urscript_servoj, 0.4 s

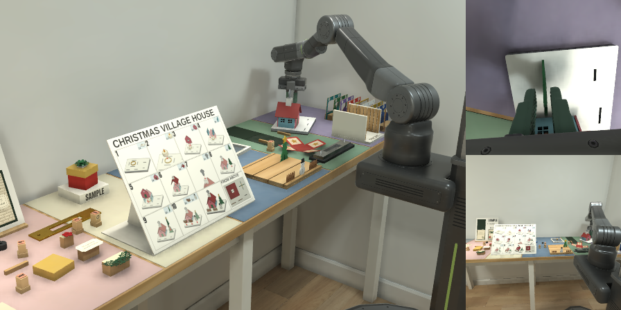R joints 23 73 32 0 75 45, 711 -343 920, -1 1 -100, -93 -37 1, 16. Torso joints 537. Base. Camera -585 1718 1580, 58 -74 -34, -78 -62 2
servoj([0.3964, 1.2801, 0.5572, 0.0016, 1.3111, 0.7915])
rq_move(219)
set_torso([0.537])
set_base([0.000, 0.000, 0.0000])

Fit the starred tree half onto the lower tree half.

servoj([0.3841, 1.1611, 0.5970, 0.0022, 1.3898, 0.8301])
